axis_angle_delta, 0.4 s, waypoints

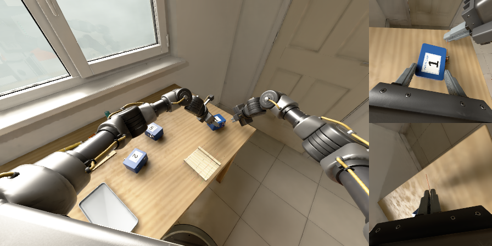R 754 -173 36, 46 22 -86, -69 -53 -50, 4. L 705 -44 56, 40 -51 -76, -78 -63 0, 69. Base. Camera 130 14 604, 69 13 -72, 18 -98 0

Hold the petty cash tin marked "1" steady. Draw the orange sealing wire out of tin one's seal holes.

right position: 0.2 -0.2 0.0; rotation: -0.53 -0.79 -0.30 0.7; gripper: 2.0
left position: 0.0 0.0 0.0; rotation: 0.24 0.93 0.29 0.1; gripper: 5.9
base: 0.0 0.0 0.0
